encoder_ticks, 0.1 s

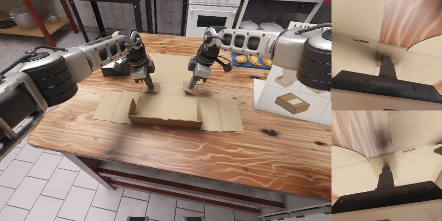R joints 84 15 -108 46 -68 65 -58, 590 -106 37, 2 24 -97, -99 10 0, 0. L joints 75 4 -86 29 -87 70 -74, 607 64 21, 4 -25 -97, 99 -9 7, 0. Torso joints 414. Base. Head 0 52. Camera 112 0 471, 62 0 -78, 0 -100 0
3008,2213,817,2570,1280,2782,1386,0,2901,2089,1074,2376,1054,2849,1210,0,414,0,0,2048,2048,2635

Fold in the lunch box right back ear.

2988,2191,819,2533,1280,2778,1372,0,2886,2067,1074,2328,1055,2841,1183,0,413,0,0,2048,2048,2634
